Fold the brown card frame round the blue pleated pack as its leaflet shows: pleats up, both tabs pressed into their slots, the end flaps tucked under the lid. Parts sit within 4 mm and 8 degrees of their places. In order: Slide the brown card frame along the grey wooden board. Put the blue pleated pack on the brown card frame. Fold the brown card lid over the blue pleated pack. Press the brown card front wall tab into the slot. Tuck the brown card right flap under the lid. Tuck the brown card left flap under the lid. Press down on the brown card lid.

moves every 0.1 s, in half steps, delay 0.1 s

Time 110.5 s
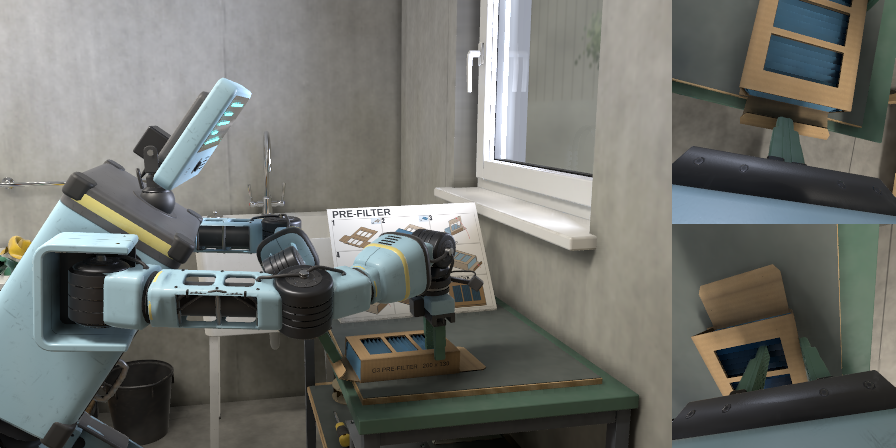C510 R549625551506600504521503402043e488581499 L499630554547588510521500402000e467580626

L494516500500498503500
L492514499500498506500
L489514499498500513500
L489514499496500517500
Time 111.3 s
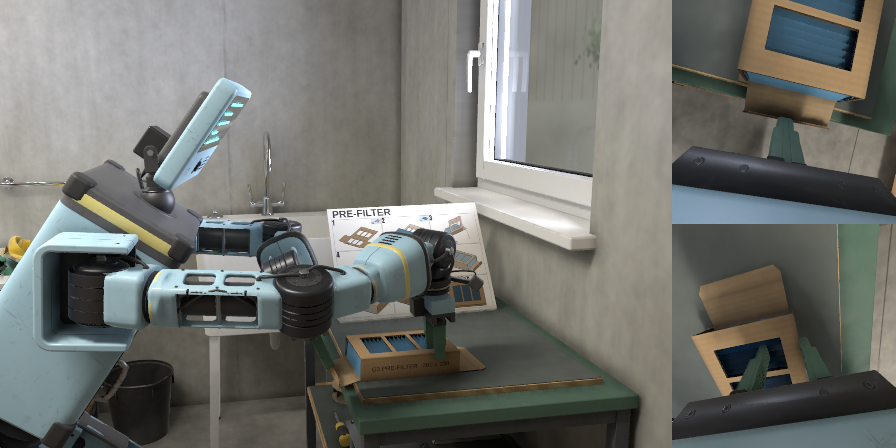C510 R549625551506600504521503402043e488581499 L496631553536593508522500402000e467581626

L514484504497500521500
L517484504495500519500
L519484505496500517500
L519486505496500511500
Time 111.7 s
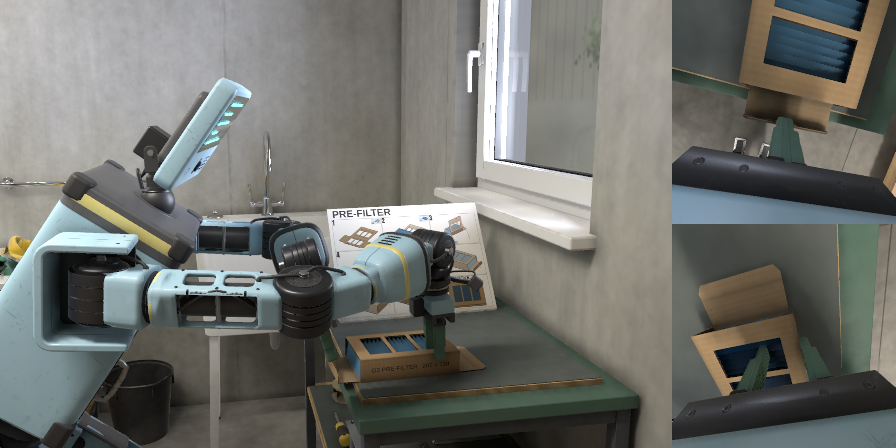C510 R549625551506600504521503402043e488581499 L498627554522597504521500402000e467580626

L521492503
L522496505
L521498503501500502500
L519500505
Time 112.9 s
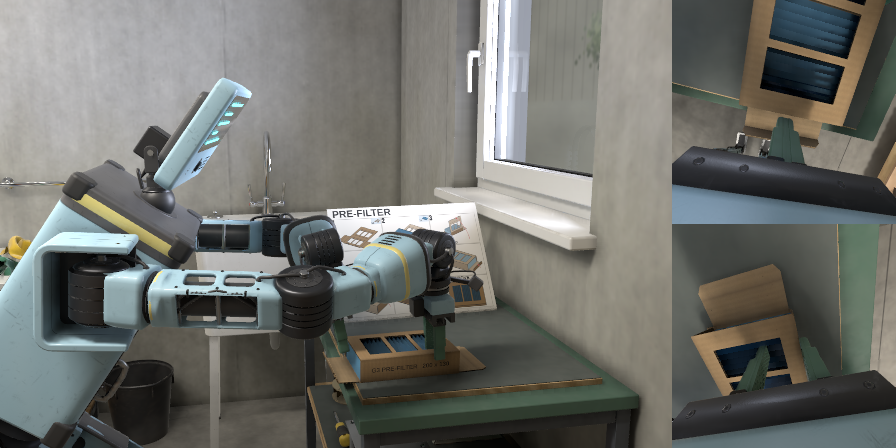C510 R549625551506600504521503402043e488581499 L501624554519598504521500402000e467579625

L455512490500500503500
L461514491498500504500
L474520493498500507500
L487524498498500510500
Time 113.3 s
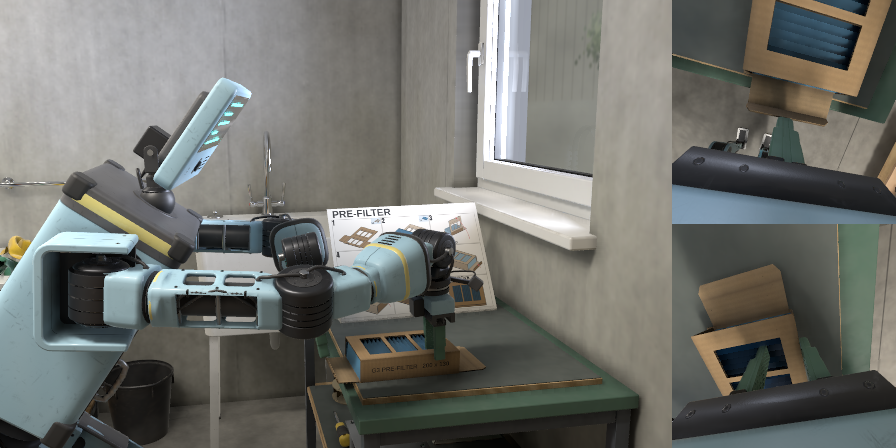C510 R549625551506600504521503402043e488581499 L492627552517598503521499402000e467581626

L503522500499500508500
L513518502500500506500
L521512503500502506500
L524506506498500504500
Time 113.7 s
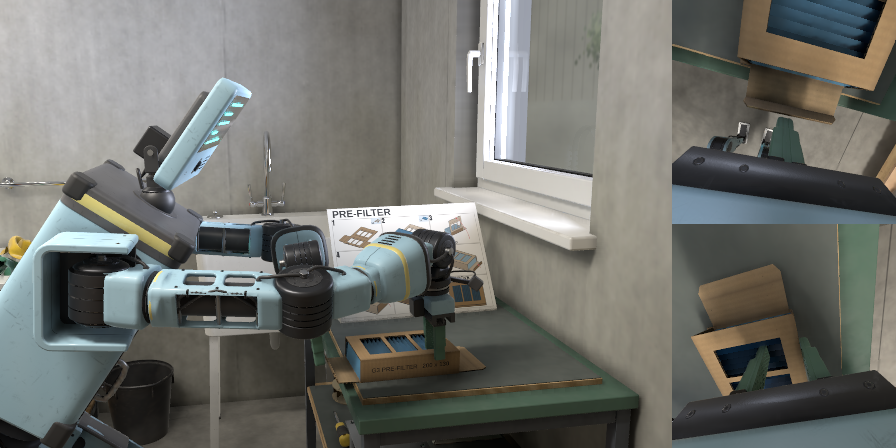C510 R549625551506600504521503402043e488581499 L492630552513599503522500402000e467583626

L519498505500500500500
L515494503500500494500
L513490502502500490500
L514490504502500487500
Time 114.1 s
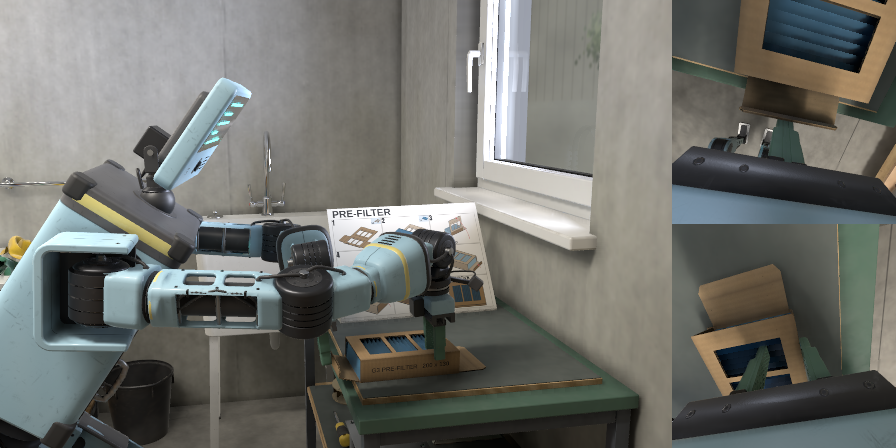C510 R549625551506600504521503402043e488581499 L495630553514599502521500402000e467582626

L519486505504500489500
L526486507504500492500
L526488507501500492500
L522492505501500492500
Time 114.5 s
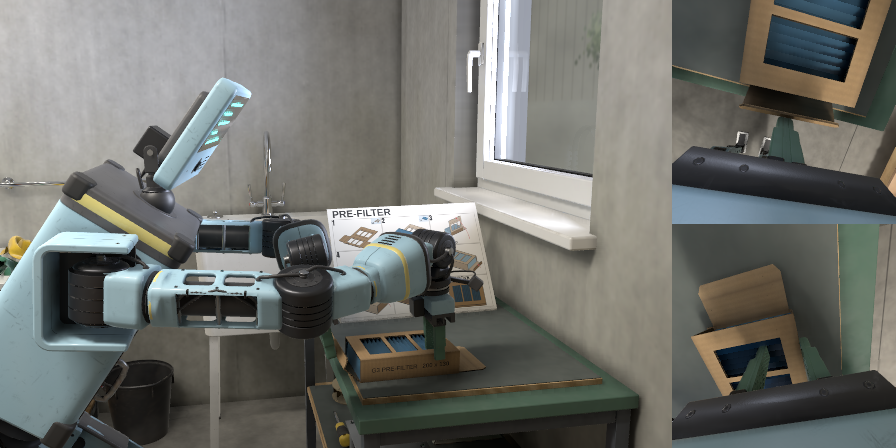C510 R549625551506600504521503402043e488581500 L498626554521598505521500402000e467579626

L519498505502500487500
L518502503504500486500
L515508503502500487500
L513512502501500492500
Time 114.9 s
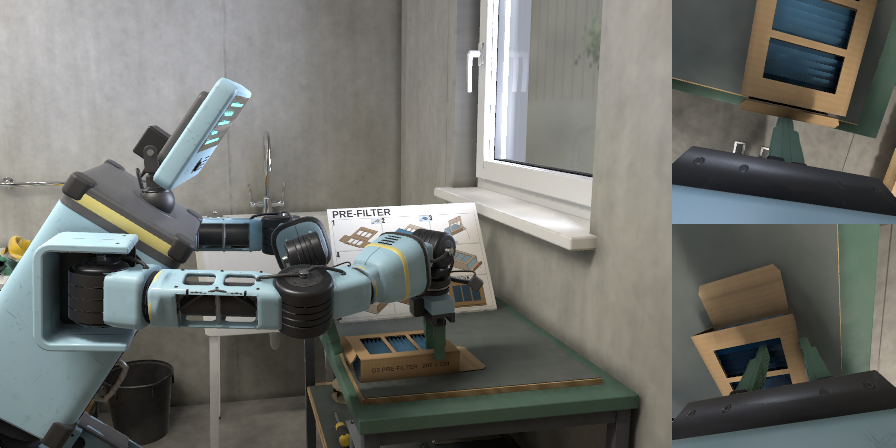C510 R549625551506600504521503402043e488581500 L501625554530595507521500402000e467577626

L510514502
hold
hold
L500508500499500508500
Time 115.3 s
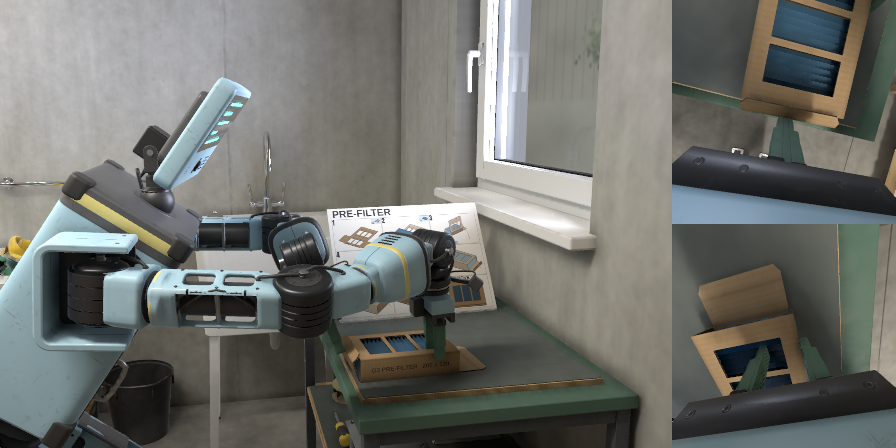C510 R549625551506600504521503402043e488581500 L502625554533594507521499402000e467577626

L494502500497498515500
L486496496496498517500
L478492495496500517500
L474498493498502513500
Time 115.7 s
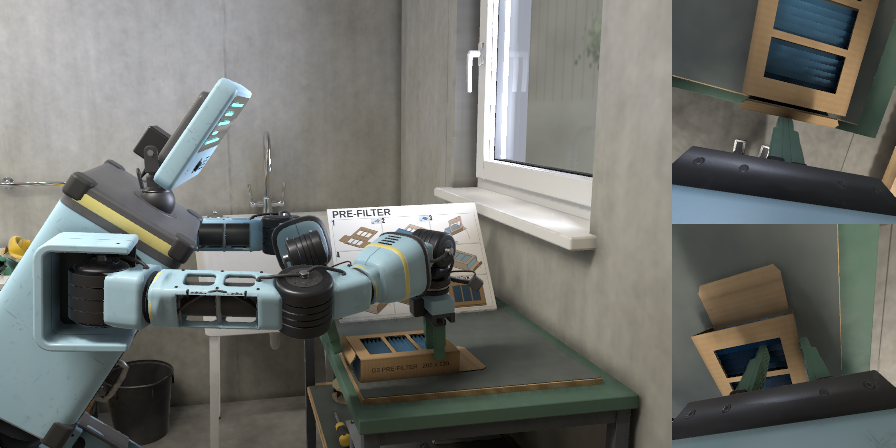C510 R549625551506600504521503402043e488581499 L499624554524597505522500402000e467578626

L474504493499500508500
L483504496
hold
hold
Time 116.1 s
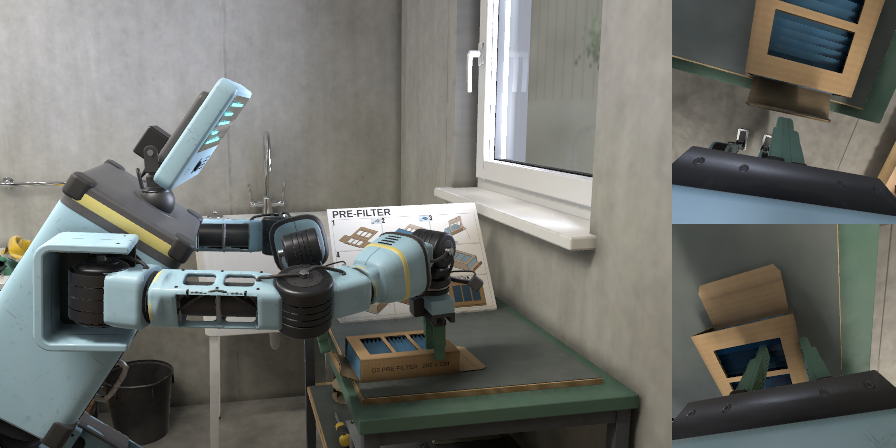C510 R549625551506600504521503402043e488581499 L494624553519598504522500402000e467578626

hold
hold
L508516501499500498500
L513526502500500497500
L517514504502500496500
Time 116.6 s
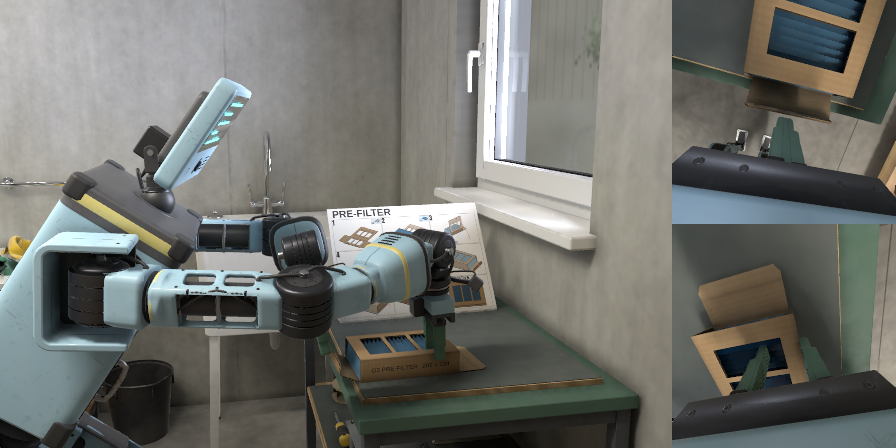C510 R549625551506600504521503402043e488581499 L495626553520598504522500402000e467579626

L521498503500500494500
L525490505501500492500
L529490507502500490500
L529496507502500490500
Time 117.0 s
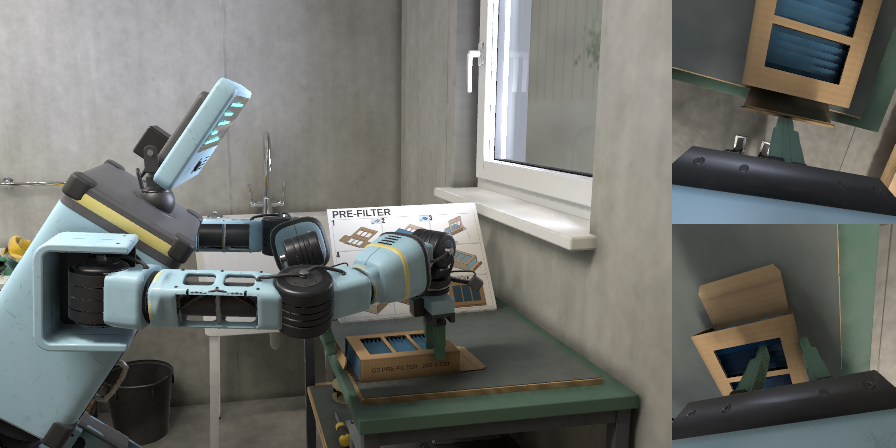C510 R549625551506600504521503402043e488581500 L499624554526596505522500402000e467578626

L524502506502500490500
L514506504
hold
hold
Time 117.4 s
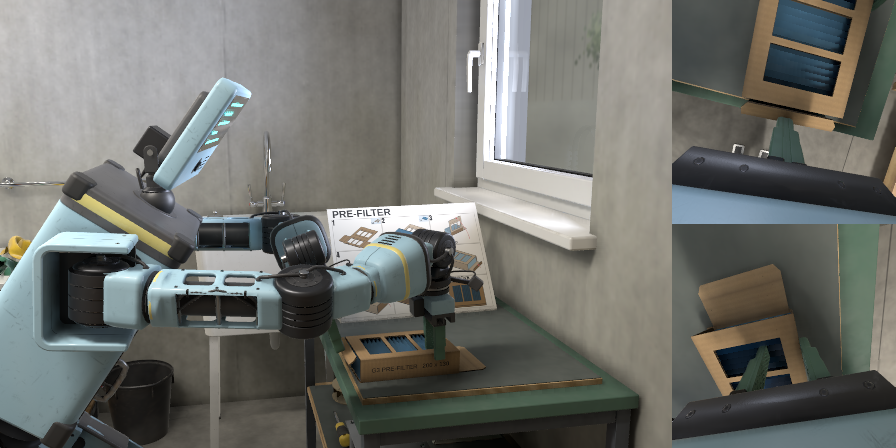C510 R549625551506600504521503402043e488581500 L501624554530595506521500402000e467577626

hold
L507508502500500503500
L507512502500500506500
L507514502498500507500
